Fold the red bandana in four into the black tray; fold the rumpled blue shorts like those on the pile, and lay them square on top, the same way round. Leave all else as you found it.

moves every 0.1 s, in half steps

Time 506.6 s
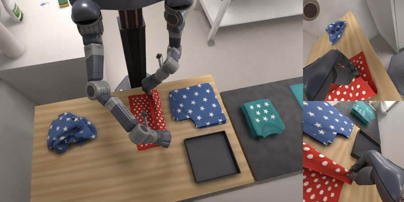C567 R518740302500600501600500509000t515541625i521552626m503549626r487547622l472549609e439694351 L499740377500600500595500531000t513451621i521455624m505447627r487453621l472451610e540733442

R471530495 L469528494
R470530497 L469530494
R469528494 L471530495
R469528494 L468528496
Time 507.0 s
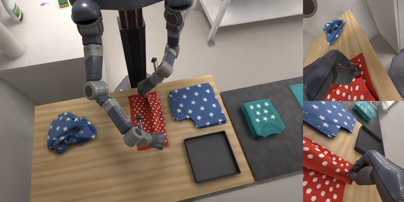C567 R512746301500600501600500509000t515541625i521552626m503549626r487547622l472549609e436697353 L493746376500600500595500531000t513451621i521455624m505447627r487453621l472451610e537733444

R468528496 L468528496
R468526496 L471528495
R470528497 L469528494
R469526494 L469526494
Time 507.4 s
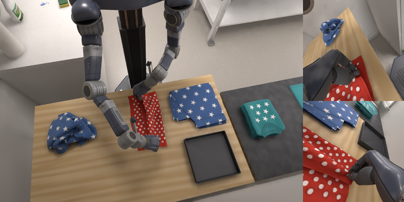C567 R504753299500600501600500509000t515541625i521552626m503549626r487547622l472549609e433700354 L486753374500600500595500531000t513451621i521455624m505447627r487453621l472451610e538733443

R471522495 L472522496
R477518496 L477518496
R482514499 L482514499
R488508500 L488508500
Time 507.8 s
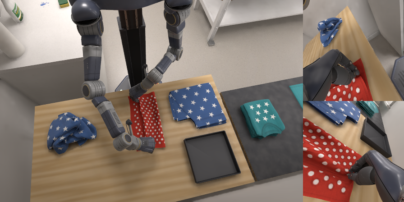C567 R499758298500600501600500509000t515541625i521552626m503549626r487547622l472549609e431701355 L480758373500600500595500531000t513451621i521455624m505447627r487453621l472451610e542732440

R495502502 L495504502
hold
hold
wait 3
R502500501
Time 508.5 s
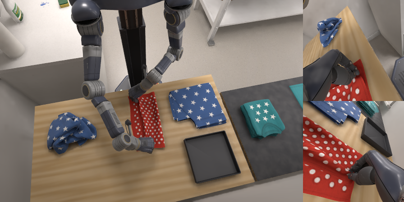C567 R498758297500600501600500509000t515541625i521552626m503549626r487547622l472549609e431701355 L480758372500600500595500531000t513451621i521455624m505447627r487453621l472451610e542732440

hold
R501498503
hold
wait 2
R499498502 L501498503
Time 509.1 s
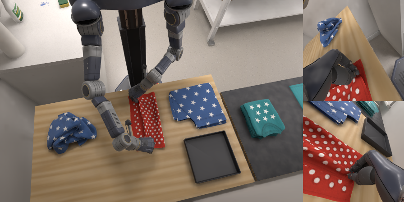C567 R499758297500600501600500509000t515541625i521552626m503549626r487547622l472549609e431701355 L480758373500600500595500531000t513451621i521455624m505447627r487453621l472451610e542732440

R496496503 L499496502
R495494502498500499500 L495494502
R493494501 L490494501
R491496500 L487496502
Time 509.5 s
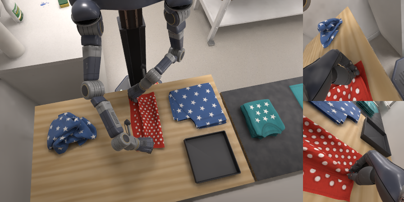C567 R497757297500600500600500509000t515541625i521552626m503549626r487547622l472549609e430702356 L478757372500600500595500531000t513451621i521455624m505447627r487453621l472451610e544732438

R488498500499500502500 L487498502
R488500500 L488502500
R490504501 L488506500
R493508501 L493508501e513496485
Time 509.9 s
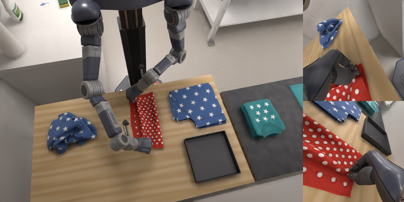C567 R495758297500600500600500509000t515541625i521552626m503549626r487547622l472549609e429702356 L475758372500600500595500531000t513451621i521455624m505447627r487453621l472451610e546732435

R495508502 L495508502e510498490
R497506501 L497508501e503500495
R499506502e497494496 Le499500497
Re497494496 L499502502
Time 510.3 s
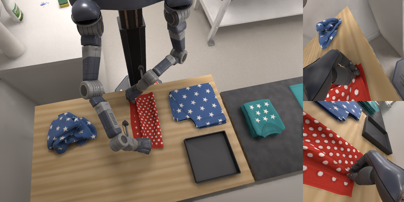C567 R495759297500600500600500509000t515542625i521552626m503549626r487547622l472549609e429702356 L475759372500600500595500531000t513451621i521455624m505447627r487453621l472451610e547732434

R499500502
hold
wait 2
R496500503t505537479i498479490m502490494r500503500l500502501 L496498503t506475485i497515492m500513492r500497501l500498500
R493500501t502515492i500497498m501504498r500508500l498510502 L493498501t504494496i499499499m499500497r499488502l498489501
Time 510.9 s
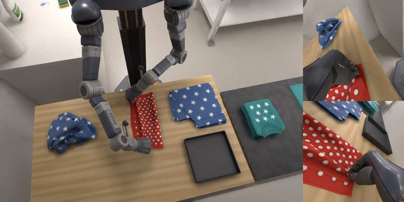C567 R494759297500600500600500509000t515542625i521552626m503549626r487547622l472550609e428702356 L474759372500600500595500531000t513451621i521455624m504447627r487453621l472451609e547732433

R490500501t500487499i500515499m501522501r498526502l499520501 L491500500t502520503i500478502m500484499r499477502l499477501
R489498499t499477500i499521499m501522500r499524500l501521500 L491500500t503531504i501475502m501482499r500479500l501477500
R491498500t500473501i499521499m501517499r501516499 L491500500i500475502m501485499r501486499
R491498500t500486501i500510500m501508499r502506499l501508499 L493500501t501514501m501492499r501493499l501493499
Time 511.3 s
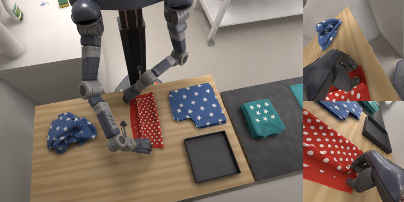C567 R492760296500600500600500509034t515523624i521572625m504571625r487573622l472572610e427702356 L472759371500600500595500531032t515477624i522431626m504429625r487429622l472426610e548731430

R490498501t500496500m500503500r501502500l501504499 L493500501
R490498501t500501500i500499500 L491498500
R493498501 L491498500
R493498501 L491500500
